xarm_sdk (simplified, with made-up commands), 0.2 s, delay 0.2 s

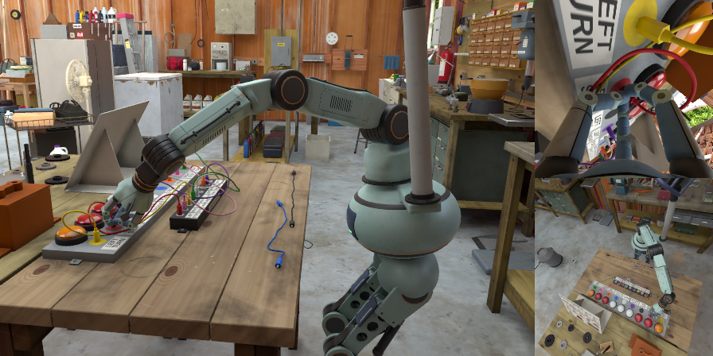R 675 336 43, 61 -24 -76, 70 -28 65, 0, tips 0 1 138, 10 4 145, -10 5 145. Base. Camera 200 1369 464, 9 -96 -27, -100 -9 1
arm.set_servo_cartesian([675.2, 336.0, 42.9, 139.1, -0.1, 68.4])
arm.set_gripper_position(0)
arm.move_thumb(0.0, 1.0, 138.2)
arm.move_index(9.9, 3.7, 144.8)
arm.move_middle(-10.2, 4.5, 144.8)
base.move(0.0, 0.0, 0.0)

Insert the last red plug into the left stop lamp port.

arm.set_servo_cartesian([675.1, 335.4, 33.5, 139.9, 0.2, 68.4])
arm.set_gripper_position(149)
arm.move_thumb(0.0, 11.2, 130.9)
arm.move_index(-21.1, -12.2, 118.2)
arm.move_middle(20.1, -11.5, 118.8)
base.move(0.1, 0.0, 0.0)
